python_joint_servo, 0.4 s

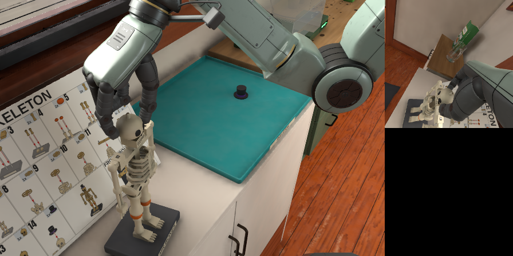R joints -28 20 112 25 -102 -31, 503 334 303, 0 0 -100, 34 94 0, 24, tips 20 26 149, 19 85 150, 8 53 80, -13 48 72. Torso joints 748. Camera 165 718 694, 38 -68 -63, -87 -49 0
arm.servo_j([-0.486, 0.345, 1.958, 0.430, -1.775, -0.539])
arm.gripper.move(0.024)
arm.move_thumb(0.020, 0.026, 0.149)
arm.move_index(0.019, 0.085, 0.150)
arm.move_middle(0.008, 0.053, 0.080)
arm.move_ring(-0.013, 0.048, 0.072)
torso.move(0.748)

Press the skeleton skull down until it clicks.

arm.servo_j([-0.486, 0.343, 1.957, 0.429, -1.772, -0.540])
arm.gripper.move(0.009)
arm.move_thumb(0.020, 0.038, 0.147)
arm.move_index(0.021, 0.074, 0.148)
arm.move_middle(0.008, 0.054, 0.076)
arm.move_ring(-0.013, 0.050, 0.068)
